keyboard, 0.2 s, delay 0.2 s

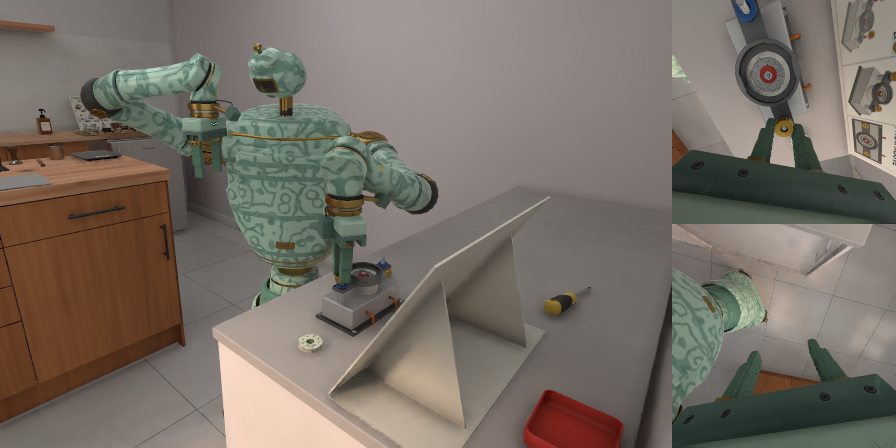R -296 198 957, 0 100 1, -25 1 -97, 65. L 19 337 704, -1 100 0, 31 0 -95, 25. Base. Camera 447, 1 32 95, 100 -2 0

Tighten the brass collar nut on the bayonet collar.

L> z10
